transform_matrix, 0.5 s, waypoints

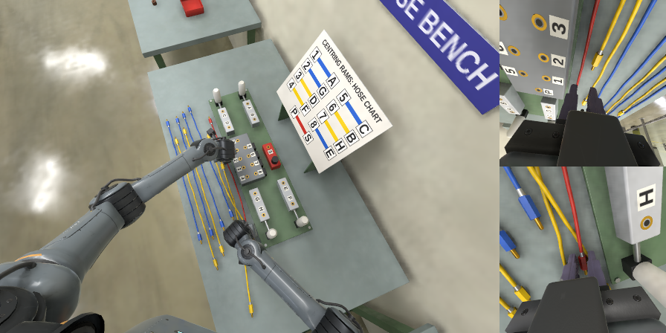R 280 46 16, 13 -12 -98, 49 -85 17, 20. L 560 246 77, 30 25 -92, -65 76 0, 20. Base. Camera 214 16 954, 35 11 -93, 29 -96 0
right matrix: 0.860 0.494 0.130 0.280 0.508 -0.852 -0.125 0.046 0.049 0.173 -0.984 0.016; gripper: 0.020
left matrix: -0.696 -0.654 0.295 0.560 -0.603 0.757 0.252 0.246 -0.388 -0.003 -0.922 0.077; gripper: 0.020
base: 0.000 0.000 0.000

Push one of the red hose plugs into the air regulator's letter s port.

right matrix: 0.860 0.493 0.130 0.280 0.508 -0.852 -0.125 0.046 0.049 0.173 -0.984 0.016; gripper: 0.000
left matrix: -0.697 -0.653 0.297 0.560 -0.603 0.757 0.252 0.246 -0.389 -0.003 -0.921 0.077
